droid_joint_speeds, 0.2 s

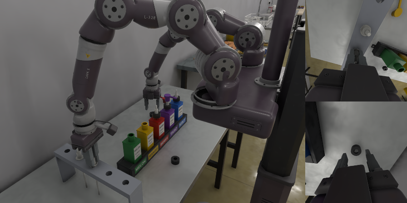R joints -4 69 28 55 0 28 -107, 523 -158 55, 0 0 -100, 94 34 0, 57. L joints 37 37 33 89 -1 21 -26, 371 421 181, 0 0 -100, 18 -98 0, 14. Torso joints 855. Base. Camera -121 768 688, 50 -73 -46, -83 -56 -3

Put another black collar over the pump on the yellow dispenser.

[0.00, 0.00, 0.00, 0.00, 0.00, 0.00, 0.00, 0.40, 0.01, -0.44, -0.11, 0.25, 0.01, 0.30, -0.02, 0.99, 0.000, 0.000, 0.000, 0.00]
